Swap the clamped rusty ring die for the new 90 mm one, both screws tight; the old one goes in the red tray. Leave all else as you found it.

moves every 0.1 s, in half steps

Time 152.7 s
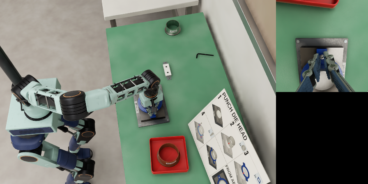C558 R489844438499600500405500468010e423740391

R500500498498618500500e499472529
R500500498498616502500
R500500498498620502500
R500500498496618501500e500472535
R498500500496618501500
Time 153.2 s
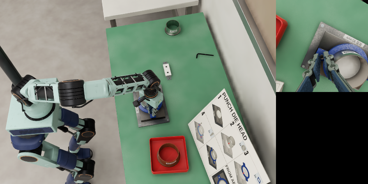C558 R489844438499600500431499572010e422732399

R498500500498618500500
R498500500498618500500
R498500500498616502500e498480535
R498500500498616502500
R498500500498616500500
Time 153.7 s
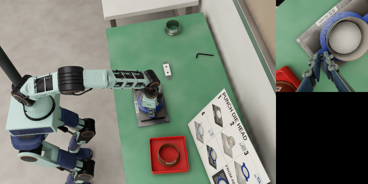C558 R489844437499600500524500597010e422726410

R498500502498616500500e499484537
R498500502498616500500
R498500502498616500500
R498500502498616500500
R500500502498618500500e501492536
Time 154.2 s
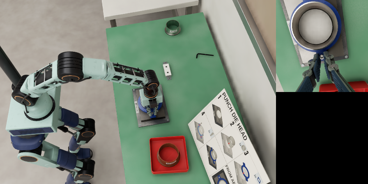C558 R489844437499600500598501521010e421722420

R501500504498618500500
R501500504500618500500
R501500504500612500500
R501500504498594500500
R501500504498566500500
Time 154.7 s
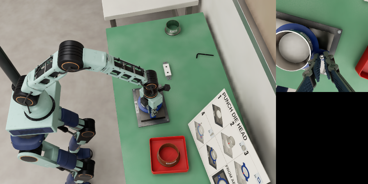C558 R489844437499600500558501419010e421720430

R502500502500534500500
hold
hold
R503500504500474500510e499502484
R502500502500444500505
